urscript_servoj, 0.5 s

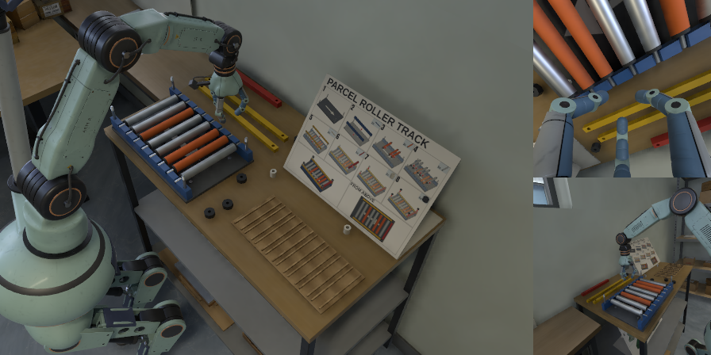R joints -20 20 89 -4 61 -24, 472 174 88, -3 0 -100, 69 73 -2, 45, tips 0 -31 146, 26 15 147, -27 16 146. Torso joints 138. Base. Camera 83 -930 1108, 28 60 -75, 90 -43 0
servoj([-0.3543, 0.3566, 1.5588, -0.0734, 1.0633, -0.4271])
rq_move(174)
set_thumb([0.000, -0.031, 0.146])
set_index([0.026, 0.015, 0.147])
set_middle([-0.027, 0.016, 0.146])
set_torso([0.138])
set_base([0.000, 0.000, 0.0000])

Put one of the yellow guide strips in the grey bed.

servoj([-0.4126, 0.5750, 1.2953, -0.0844, 1.0907, 0.1787])
rq_move(176)
set_thumb([0.000, -0.030, 0.147])
set_middle([-0.026, 0.015, 0.146])
